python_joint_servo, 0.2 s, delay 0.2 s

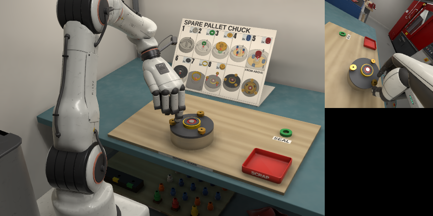R joints -17 19 101 -59 106 108, 522 23 110, 0 0 -100, -47 -88 0, 21, tips 21 37 176, 22 97 178, 9 62 105, -14 57 93, -30 55 84. Torso joints 481. Base. Camera -450 -595 776, 72 49 -49, 53 -85 -6
arm.servo_j([-0.289, 0.327, 1.770, -1.033, 1.854, 1.891])
arm.gripper.move(0.021)
arm.move_thumb(0.021, 0.037, 0.176)
arm.move_index(0.022, 0.097, 0.178)
arm.move_middle(0.009, 0.062, 0.105)
arm.move_ring(-0.014, 0.057, 0.093)
arm.move_little(-0.030, 0.055, 0.084)
torso.move(0.481)
base.move(0.000, 0.000, 0.000)

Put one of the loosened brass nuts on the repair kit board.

arm.servo_j([-0.286, 0.331, 1.786, -1.022, 1.829, 1.909])
arm.gripper.move(0.022)
arm.move_index(0.021, 0.097, 0.178)
arm.move_middle(0.009, 0.062, 0.106)
arm.move_ring(-0.014, 0.057, 0.094)
